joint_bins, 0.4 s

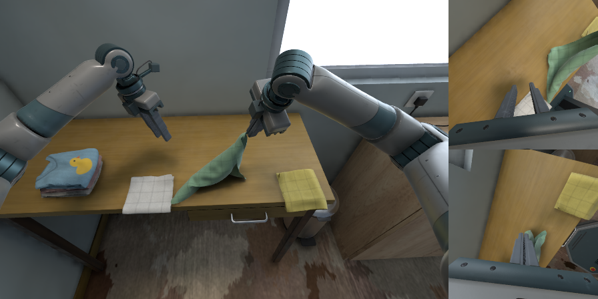R joints 64 33 -58 121 59 -101 -32, 599 -110 1029, 36 16 -92, -89 -24 -39, 2. L joints 64 34 -56 92 78 -98 13, 651 173 979, -1 -24 -97, -61 -77 20, 34. Torso joints 766. Base. Head -3 49. Camera 134 -3 1488, 66 -3 -75, -5 -100 0

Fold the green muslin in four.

132 137 117 134 137 132 143 9 136 119 118 119 126 123 76 68 128 128 128 128 128 128
